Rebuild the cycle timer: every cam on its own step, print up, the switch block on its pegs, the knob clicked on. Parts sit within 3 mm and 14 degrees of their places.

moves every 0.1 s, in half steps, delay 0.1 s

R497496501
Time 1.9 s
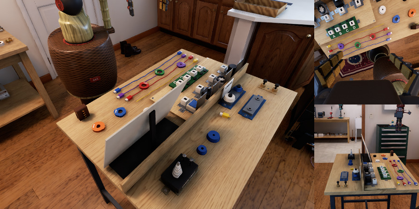C543 R491563459501600500413500451132e404460508

B503501500
B510502500
R498498499 B520504500
B529506501
B534508501
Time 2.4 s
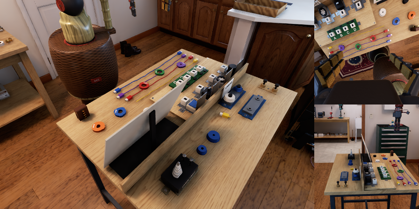C543 R496563454501600499413500451132e409460501

B536508501
B534508500
B529506500
B521504500
B511502500
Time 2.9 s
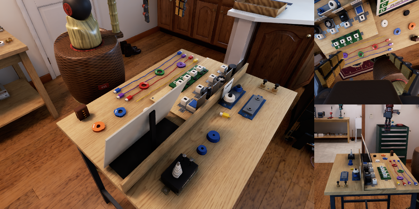C543 R508563441500600500413500451132e419460490

hold
hold
hold
hold
R500498500500500500460
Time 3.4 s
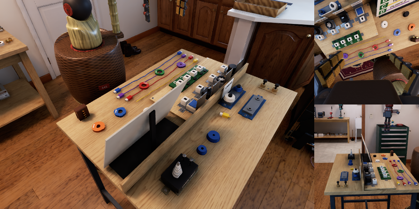C543 R508563441501600500413500451132e420460489

R495496518500504500460
R489498539500508500460
R487528556500512500500
R486564563502516501500
R488592559502520501460
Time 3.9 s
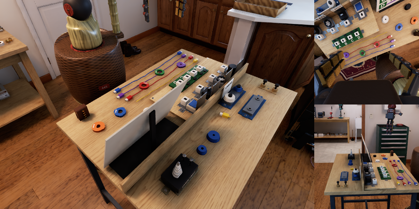C543 R506570451500600500409500459124e419460491

R491602554500520500460
R488606550501520498460
R487606547501520498465
R488604546501520498500
R489606544501520498500
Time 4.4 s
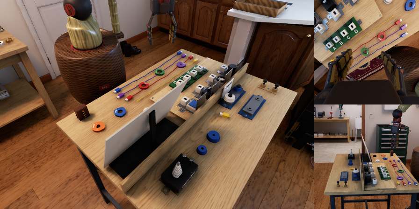C543 R504596463499600500403499475084e425463490

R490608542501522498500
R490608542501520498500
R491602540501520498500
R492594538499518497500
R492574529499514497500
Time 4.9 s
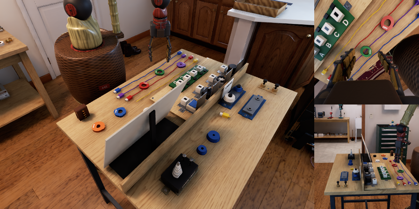C543 R503628475499600500400499496072e445473489

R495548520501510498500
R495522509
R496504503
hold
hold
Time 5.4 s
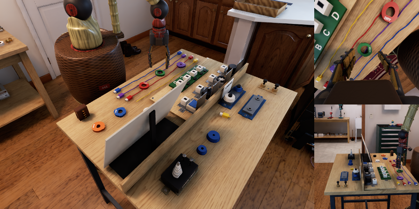C543 R502635478500600500400500500072e449476489

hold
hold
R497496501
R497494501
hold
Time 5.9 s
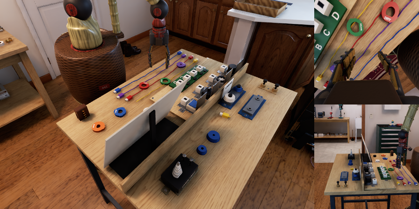C543 R502635478500600500400500500072e449476489

hold
hold
R497490501500490500500
R496482498500478500500
R497474496500464500500
R497468496500452500500
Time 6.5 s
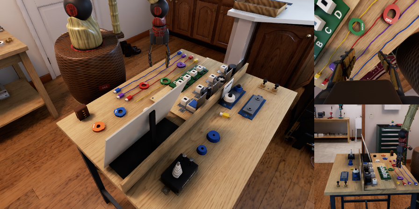C543 R502633478500600500401500489072e447474489

R497462496500446500500
R497462496500444500500
R496462496500444500500
R495464493500444500500
R493462492500444500500
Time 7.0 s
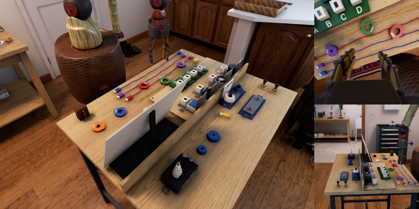C543 R502624477500600500416500446072e441471490

R493464492500444500500
R492464489500444500500
R491464487500444500500
R488466485500444500500
R486470484500444500500
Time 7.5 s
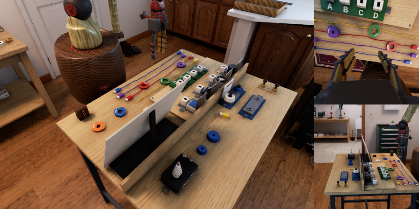C543 R500614473500600500460500408072e431466491

R486472479500444500500
R488478476500444500500
R489490474500444500500
R490502470500444500500
R496514473500444500500
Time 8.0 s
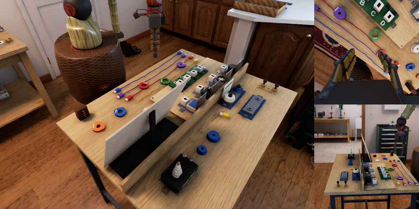C543 R497610467501600500511500401072e428465489

R500522478500442500500
R504526484500442500500
R506526488498444499500
R510526489498444499500
R511528492498444499500
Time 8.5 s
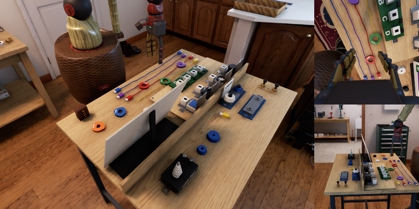C543 R499617461500600500561500420072e436469485

R513528493500444500500
R513528496500444500500
R516526495501444498500
R513528496501444498500
R513526496501444498500
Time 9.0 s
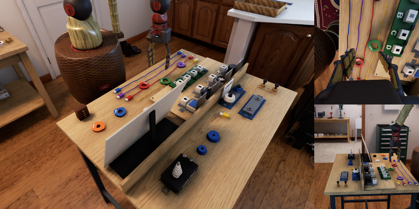C543 R503625459500600501593501462072e445473482

R514526498499444497500
R517526497499444497500
R516526499500444500500
R514526498500446500500
R513524496501450498500
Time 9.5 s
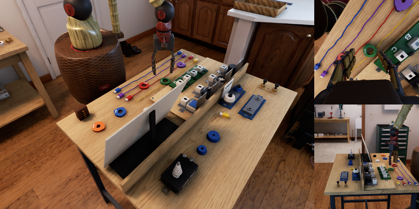C543 R508633459499600500599501514072e453479479

R506520496501460498500
R502512496501474498500
R498504499498486499500
R497498501498496499500
hold
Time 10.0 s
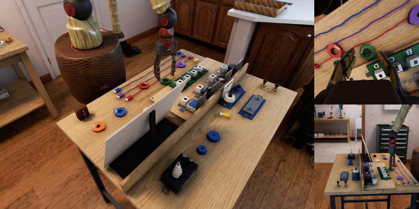C543 R510638458500600500591500541072e456481478

hold
hold
R498500499
R499504497
R499506497
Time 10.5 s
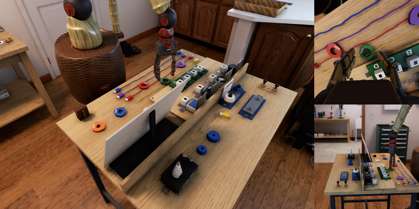C543 R510639457500600500592500540072e457481478

R499506497
R499506497
R499506497
R498506499
R498506499
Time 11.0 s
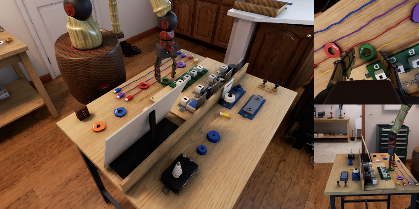C543 R511641457500600500592500540072e458483477

R497506501
R497506501
R497506501
R497506501
R497506501
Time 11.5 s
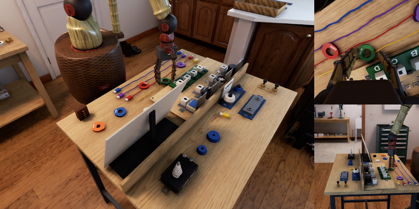C543 R511644456500600500592500540072e460485476

R497506501
R497506501
R497506501
R497506501
R497506501
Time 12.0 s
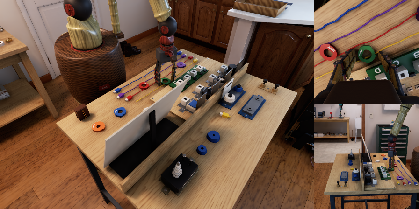C543 R511646456500600500592500540072e462486476

R497496501
hold
hold
hold
hold
hold
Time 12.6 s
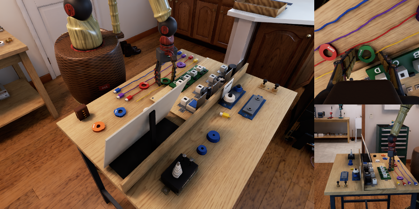C543 R511646457500600500592500540072e462486476

R497494501
R497492501500500500468
R498492499
hold
hold
hold
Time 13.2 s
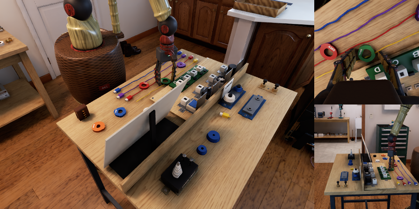C543 R511645456500600500592500540069e461486476

hold
hold
hold
hold
hold
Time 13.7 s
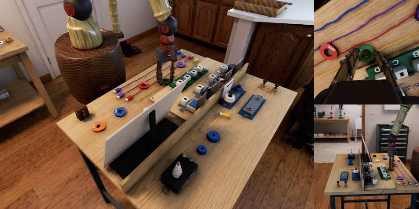C543 R511645456500600500592500540052e461486476

hold
hold
R497478501501504498500
R498458499501512498500
R502436496500530500500
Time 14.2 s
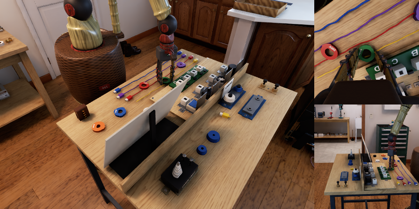C543 R511641456501600500593499536052e458483476

R509424491499544502500
R520418483499552502500
R528420476500556500500
R535426466500556500500
R539430459500554500500
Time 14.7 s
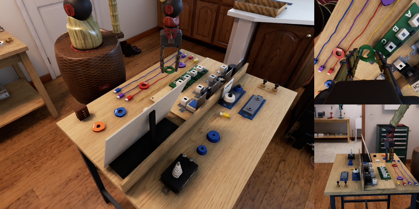C543 R517621451500600500599500489052e450475478

R543438455500554500500
R545444451500556500500
R543450446499556502500
R544454439497554501500
R542460434498554499500
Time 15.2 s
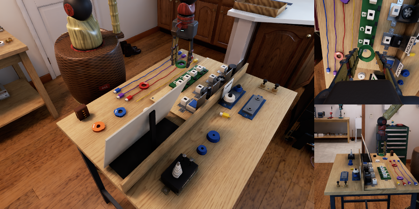C543 R528608438499600501584501446052e452475475

R539466432498556499500
R538470430498556499500
R535472426498554499500
R530478423498554499500
R526480421498556499500
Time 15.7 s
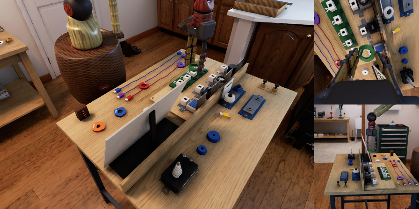C543 R539600419500600500546501411052e459480466

R521484419498556499500
R517486417498554499500
R511492416498554499500
R508494414498556499500
R499498414498556499500
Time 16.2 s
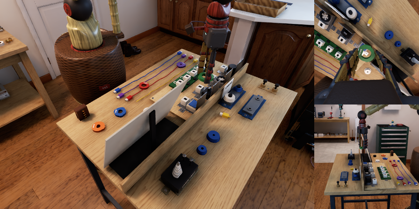C543 R545598394500600501490501401052e466490452

R494500414498554499500
R489502416497554501500
R484504416497556501500
R477506417498556499500
R472510418498554499500
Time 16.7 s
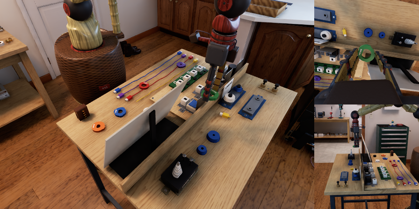C543 R542600370500600500441500419052e468500439

R466510420498554499500
R463512423497554501500
R462514425497556501500
R458516427498556499500
R452518431498554499500
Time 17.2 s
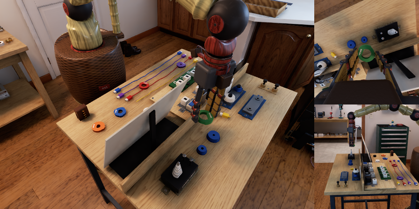C543 R533604349500600500409500459052e466510426

R448518431498554499500
R446522434500554500500
R446526439500554500500
R445530445497554501500
R449530454497548501500
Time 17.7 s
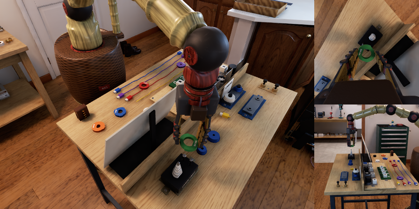C543 R521610332500600501400500504052e462517417

R463530472498536499500
R478526486500522500500
R490514497499510502500
hold
R499494502498500499500
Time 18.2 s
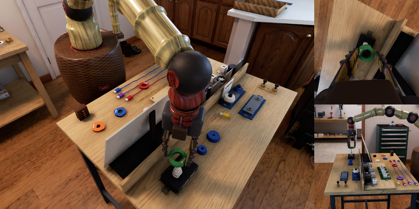C543 R514617326499600500404499528052e459522413

hold
hold
hold
hold
R496496503
R496496504
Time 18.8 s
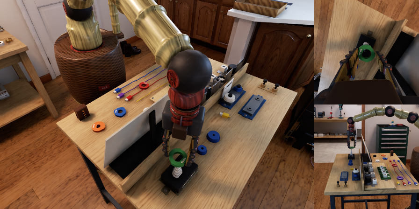C543 R514617326500600500404500528052e459522413

hold
hold
hold
R496500498
R498504495500502500500
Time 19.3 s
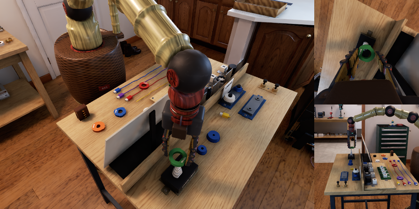C543 R514618326500600500404500528052e459522413

R498508495
R499510497
R497516501
R496522503
R496526503
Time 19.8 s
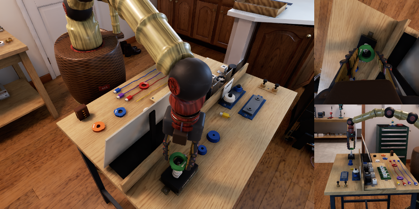C543 R515622325499600500404499529052e460525411

R496528503
R497528501
R497530501
R496528503
R496526503
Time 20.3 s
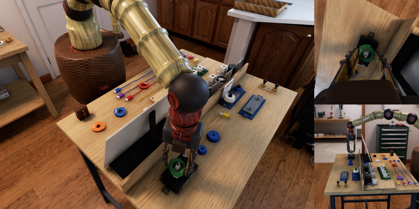C543 R515631325499600500404499529052e460530410

R496518503
R496514503
R496510503
R496510503
R495514502
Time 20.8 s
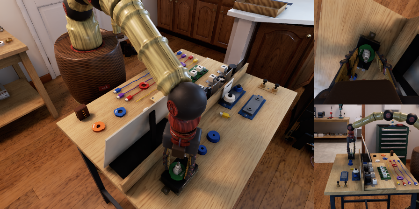C543 R515635325500600500404500529052e461531410

R494512504
R496506504
R496500504
hold
hold
R496500504502500501514
